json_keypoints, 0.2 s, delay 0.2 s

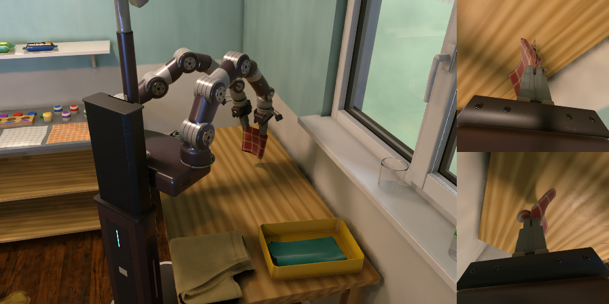R 549 -193 229, 23 12 -97, -97 3 -22, 2. L 553 -93 228, 21 -13 -97, 98 -3 22, 3. Base. Camera -965 -1023 1074, 72 49 -49, 57 -82 1
{"right": {"points": [521.7, -207.1, 344.9, 559.6, -193.5, 231.3, 538.0, -192.8, 226.4]}, "left": {"points": [527.8, -77.1, 344.4, 564.7, -93.4, 230.8, 542.0, -92.6, 225.7]}, "base": [0.0, 0.0, 0.000]}

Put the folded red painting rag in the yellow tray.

{"right": {"points": [515.8, -217.2, 349.9, 555.1, -204.9, 236.8, 535.7, -203.2, 232.0]}, "left": {"points": [532.4, -84.6, 349.1, 569.3, -102.1, 235.8, 549.9, -100.3, 231.0]}, "base": [0.0, -0.2, 0.000]}
